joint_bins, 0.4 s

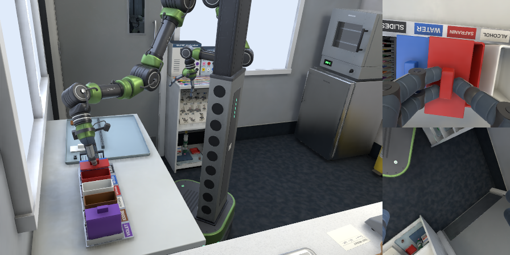R joints -12 -40 135 0 -112 -9, 224 -174 128, 35 18 -92, 87 31 39, 126, tips 0 -75 146, 12 74 147, -12 74 147. L joints 79 27 69 -35 -83 -127, 119 777 144, -8 -16 -98, -71 70 -5, 9, tips 0 14 145, 12 -12 147, -12 -12 146. Torso joints 758. Base. Camera -552 1527 746, 34 -84 -43, -91 -40 7

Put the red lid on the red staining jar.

128 128 128 128 128 128 255 128 128 128 128 128 128 128 128 128 136 135 110 134 141 130 0 128 128 128 128 128 128 128 128 128 128 128 128 128
